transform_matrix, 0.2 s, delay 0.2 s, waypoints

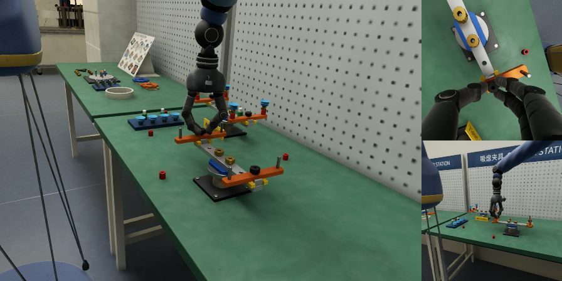R 565 -282 130, -1 1 -100, -89 45 1, 11, tips 0 -19 176, 15 15 177, -15 15 178. Base. Camera 152 -1046 446, 46 80 -38, 88 -48 6
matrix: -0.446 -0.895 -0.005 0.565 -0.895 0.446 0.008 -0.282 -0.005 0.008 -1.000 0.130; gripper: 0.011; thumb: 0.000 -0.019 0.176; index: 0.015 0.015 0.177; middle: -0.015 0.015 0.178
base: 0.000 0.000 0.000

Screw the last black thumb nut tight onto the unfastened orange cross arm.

matrix: -0.944 -0.330 0.010 0.562 -0.330 0.944 0.012 -0.283 -0.013 0.008 -1.000 0.129; gripper: 0.000; thumb: 0.000 -0.011 0.173; index: 0.015 0.010 0.175; middle: -0.015 0.009 0.176
base: 0.000 0.000 0.001
